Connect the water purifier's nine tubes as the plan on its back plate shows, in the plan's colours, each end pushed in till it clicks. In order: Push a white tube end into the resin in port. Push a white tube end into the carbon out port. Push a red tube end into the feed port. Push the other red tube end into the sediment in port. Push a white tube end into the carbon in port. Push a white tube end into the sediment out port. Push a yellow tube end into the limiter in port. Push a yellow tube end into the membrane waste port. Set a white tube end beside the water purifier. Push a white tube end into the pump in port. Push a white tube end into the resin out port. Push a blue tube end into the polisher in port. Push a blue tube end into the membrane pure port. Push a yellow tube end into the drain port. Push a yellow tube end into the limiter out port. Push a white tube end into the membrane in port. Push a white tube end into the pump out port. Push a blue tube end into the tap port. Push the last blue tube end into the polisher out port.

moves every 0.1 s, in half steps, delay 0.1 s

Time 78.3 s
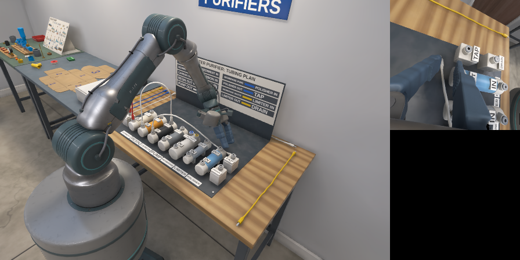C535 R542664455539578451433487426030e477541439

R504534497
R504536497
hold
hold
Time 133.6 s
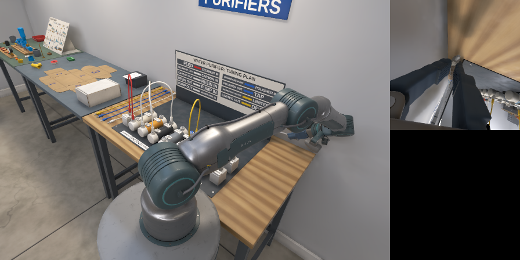C535 R621658482459565564430522432009e572576399

R490392496519490482500
R493392495521490481500
R496390493521490481500
R501392489520492480500
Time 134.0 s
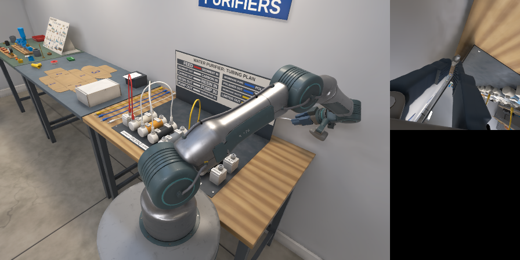C535 R620633481464560571440543432009e566558395

R505392483521494481500
R510394477521496484500
R515394474521498484500
R519396471520498483500
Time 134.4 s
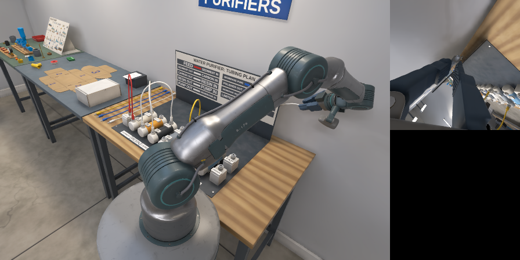C535 R623614477468555577447558438009e562546388

R519396472522500482500
R519396472522500482500
R521398471520500483500
R518402470519500485500
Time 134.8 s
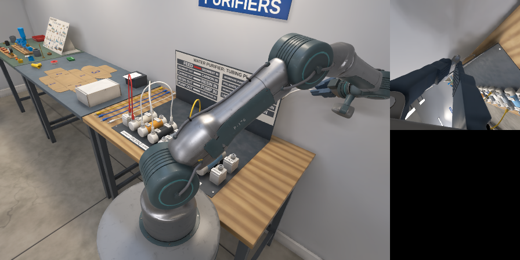C535 R627594471475547585456572447009e558538381

R517404471517502486500
R512408472515504490500
R511412473513506491500
R511416473512506489500
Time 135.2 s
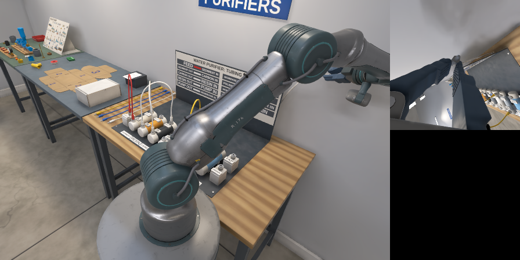C535 R631575465481539590461581456009e554532376

R508418473510506490500
R501424467508506494500
R488436464506504495500
R473454458502504499500
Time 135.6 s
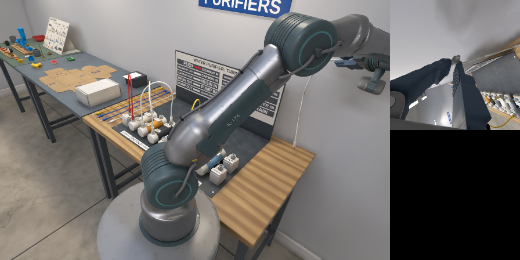C535 R631560459486535593464585462009e549525371

R459470456497504502500
R444480457493504508500
R433486464490502510500
R421492479488500510500
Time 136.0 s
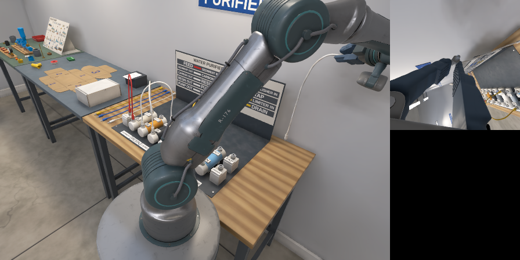C535 R620555449488538592458582460009e538516366

R414494496485496513500
R407496510484494516500
R403496515484494516500
R400496519484496515500
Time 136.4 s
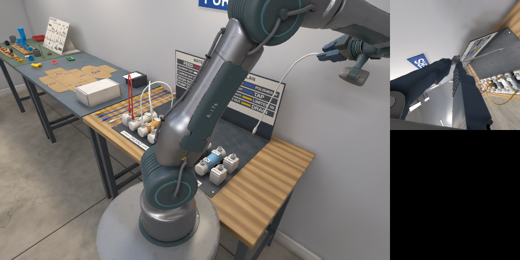C535 R603555451482545587452574452009e526510365

R399496525484496515500
R404500537486494514500
R408502548484494513500
R409504562486494511500
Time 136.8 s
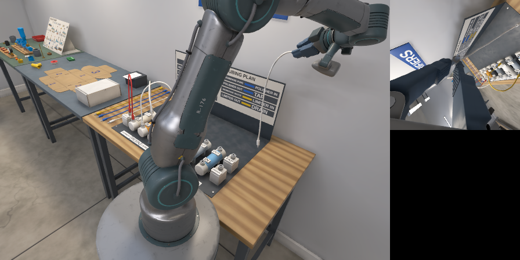C535 R584555458474552581447563443009e515506366

R409504569486496511500
R408506571489496511500
R411504571489498511500
R410506574489498511500
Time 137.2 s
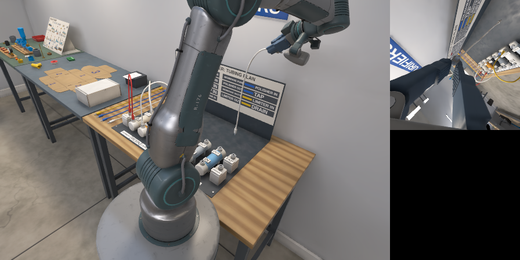C535 R565557473468558575444553436009e510505369

R412504575489496511500
R412506575489496511500
R413504574488496511500
R411504572488496511500
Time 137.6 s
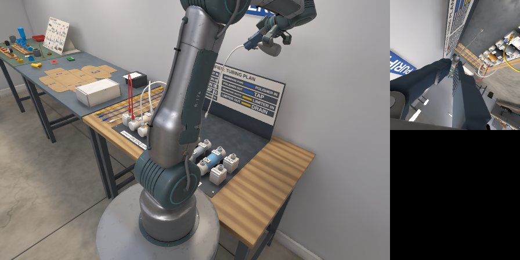C535 R545559491461562568442540429009e507506376

R411504572490496510500
R414508569488498511500
R423506561490498510500
R453504537495498506500
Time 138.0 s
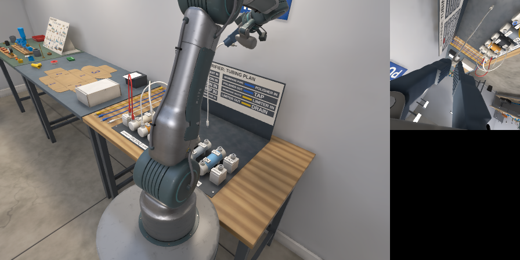C535 R530561504456565562441531426009e506508384

R484498512
R499496496501500502500
hold
R496500498
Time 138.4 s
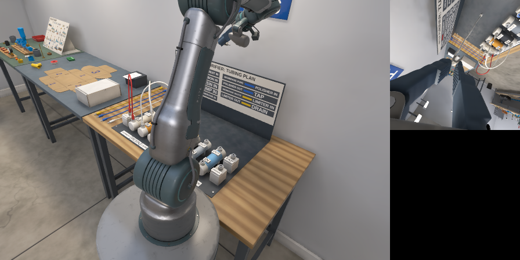C535 R528561506455564562441530425009e506509386

R489516508496500505500
R481534514492498509500
R495554504490498510500
R519564481489500508500
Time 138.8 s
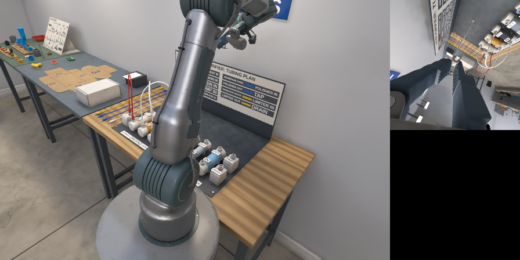C535 R525568508451565558440523423009e508511390

R543566461492500509500
R557564450492500506500
R568562444492500506500
R573558438491500504500
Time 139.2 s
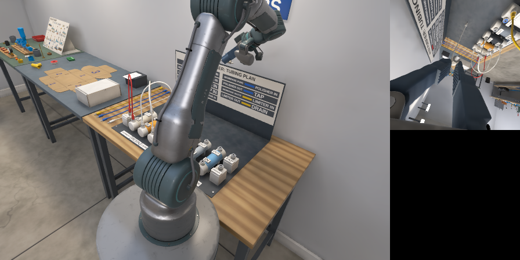C535 R539584498447566554439514422009e515513391

R575558436492500506500
R573560437494500505500
R571568441494500505500
R566574444492500503500
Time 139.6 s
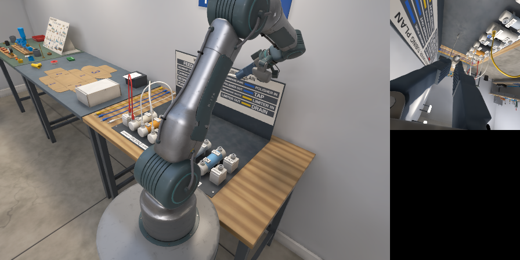C535 R554597486445566551438508422009e525517391

R561578445492500503500
R558582448494500502500
R556584449494500502500
R553586451495500504500
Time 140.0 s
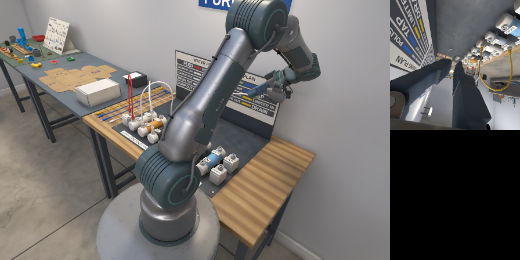C535 R565613477443567548438504421009e536524393

R550586456495500504500
R543590461
R538592468497500500500
R535594473
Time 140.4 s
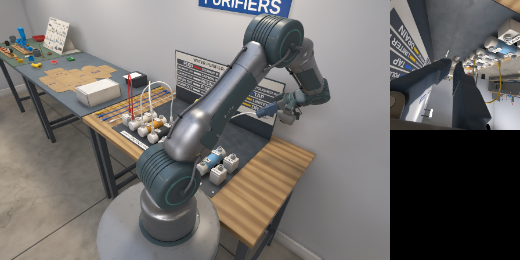C535 R575634468442567546438501421009e547534394

R533594474
R530594477
R528590478
R525586480
